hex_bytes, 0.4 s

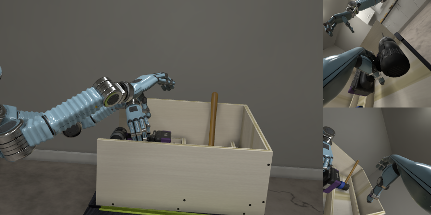R 6 382 1388, 51 81 30, 42 -54 73, 108, tips 16 23 126, 25 156 127, 6 155 128, -11 156 123, -28 155 104. L -64 628 1631, 26 96 -13, -13 17 98, 48, tips 17 -51 129, 24 -112 128, 7 -118 129, -12 -123 123, -28 -120 106. Camera 766, 2 28 96, 100 -6 0

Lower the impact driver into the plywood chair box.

801801801800800800000800800800800800800800800800800800800800800800883910A9873E711850B1A800800800800800800800800800800800800800800800
